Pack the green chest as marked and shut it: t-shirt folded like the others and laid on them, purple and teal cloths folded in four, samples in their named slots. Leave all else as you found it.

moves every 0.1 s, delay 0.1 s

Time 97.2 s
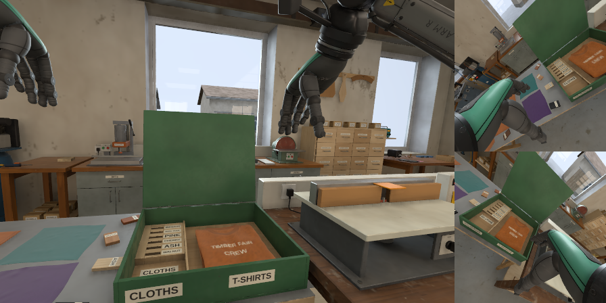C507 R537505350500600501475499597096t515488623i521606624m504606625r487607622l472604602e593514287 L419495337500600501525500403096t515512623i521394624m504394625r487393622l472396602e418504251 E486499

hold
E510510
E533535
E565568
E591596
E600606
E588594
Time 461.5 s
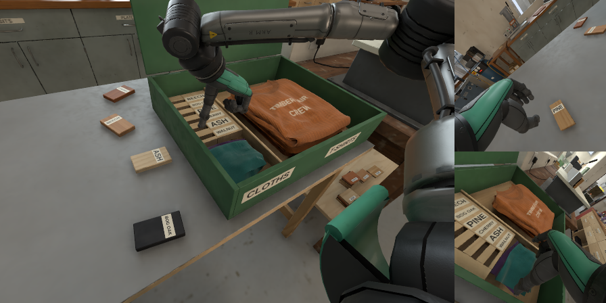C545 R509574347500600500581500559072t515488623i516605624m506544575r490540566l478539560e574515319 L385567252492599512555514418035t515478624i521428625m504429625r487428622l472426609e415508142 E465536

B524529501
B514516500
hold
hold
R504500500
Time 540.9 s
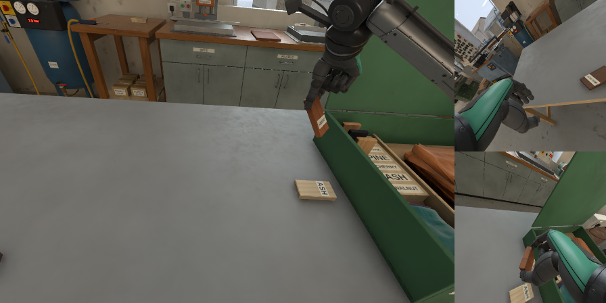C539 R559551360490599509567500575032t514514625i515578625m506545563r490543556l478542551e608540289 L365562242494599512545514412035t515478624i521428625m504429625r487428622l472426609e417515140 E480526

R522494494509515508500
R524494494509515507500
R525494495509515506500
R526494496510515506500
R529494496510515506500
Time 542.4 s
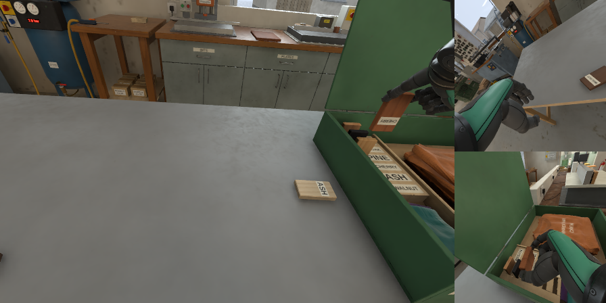C539 R604544353495573568600501507032t514515624i515578625m506545563r490543556l478542551e629532251 L365562242494599512545514412035t515478624i521428625m504429625r487428622l472426609e417515140 E480526

R504544499
R500543500
R500538499
R500528499
R500520499
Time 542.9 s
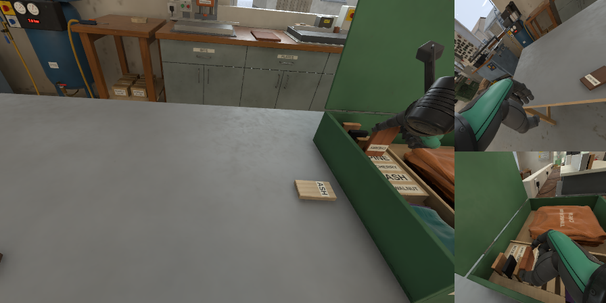C539 R607564352498571571600500503032t514515624i515578625m506545563r490543556l478542551e629531247 L365562242494599512545514412035t515478624i521428625m504429625r487428622l472426609e417515140 E480526

R499510500
hold
R500500500
hold
hold
R500501501502500499500
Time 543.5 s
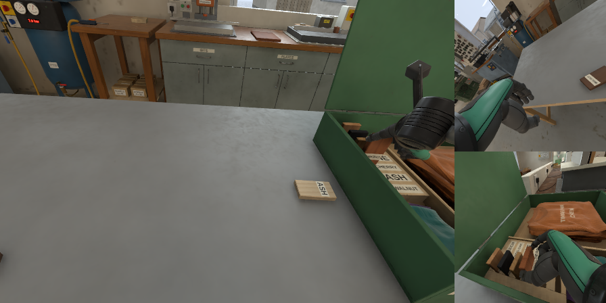C539 R607570352498571571600500503032t514515624i515578625m506545563r490543556l478542551e629531247 L365562242494599512545514412035t515478624i521428625m504429625r487428622l472426609e417515140 E480526

R499503501503500498500
R499506501
R499506500
R500506500
R500504499
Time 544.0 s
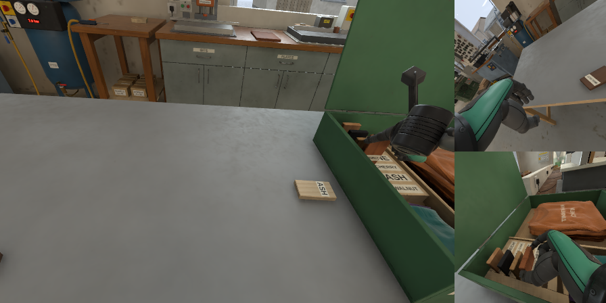C539 R607572353499569572600499503032t514515624i515578625m506545563r490543556l478542551e629531248 L365562242494599512545514412035t515478624i521428625m504429625r487428622l472426609e417515140 E480526

R500504500
R500505500
R500506500
R500506499t503527494
hold
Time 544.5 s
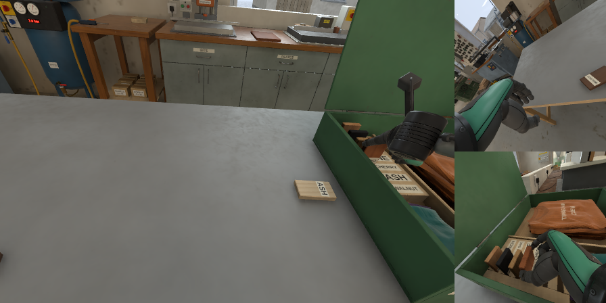C539 R607574353499569573600499503032t515515624i515579625m506545563r490543556l478542551e629531248 L365562242494599512545514412035t515478624i521428625m504429625r487428622l472426609e417515140 E480526

hold
R499504501
hold
hold
R499502501
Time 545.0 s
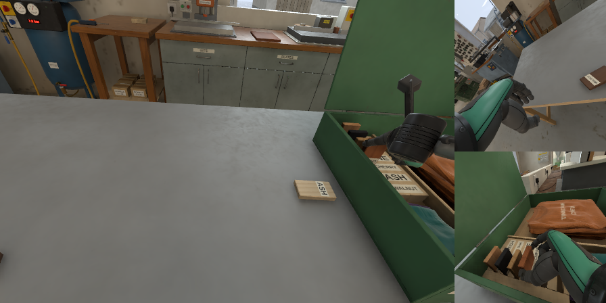C539 R607575353499569573600498503031t517515624i515579625m506545563r490543556l478542551e629531248 L365562242494599512545514412035t515478624i521428625m504429625r487428622l472426609e417515140 E480526

R499500501
R499498501
R499497500t499526494
R500497500
R502496500
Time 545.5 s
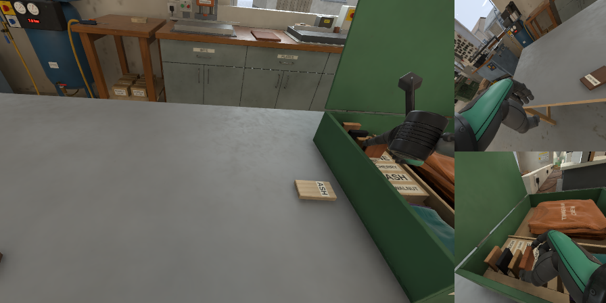C539 R607574353499569572600499503032t515515624i515579625m506545563r490543556l478542551e629531248 L365562242494599512545514412035t515478624i521428625m504429625r487428622l472426609e417515140 E480526

hold
hold
hold
R501500500
hold
R501501499
